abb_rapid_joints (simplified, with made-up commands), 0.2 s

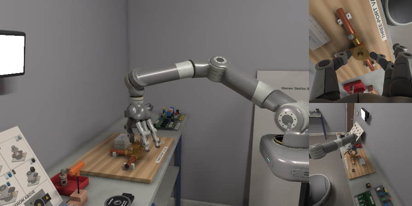R joints 41 62 74 78 151 -98 97, 702 -28 968, 0 0 -100, -81 59 0, 54, tips 0 -39 176, 30 99 175, 0 38 178, -30 97 175. Torso joints 724. Base. Camera 443 1036 1379, 16 -96 -21, -99 -16 -1
MoveAbsJ [41.0,62.3,74.1,77.9,150.8,-98.3,96.9], v10, fine, tool0;
g_MoveTo 53.8;
Set_thumb [0.0,-39.1,175.7];
Set_index [30.3,99.1,174.8];
Set_middle [0.0,38.0,177.7];
Set_ring [-30.3,97.1,175.2];
Set_torso [723.6];
Set_base [0.0,0.0,0.0];

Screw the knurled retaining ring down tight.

MoveAbsJ [42.2,67.0,80.5,77.8,147.4,-104.1,75.6], v150, fine, tool0;
g_MoveTo 58.0;
Set_thumb [0.0,-41.8,175.7];
Set_index [30.3,119.1,161.8];
Set_middle [0.0,39.1,177.7];
Set_ring [-30.3,119.1,161.2];
Set_torso [725.1];
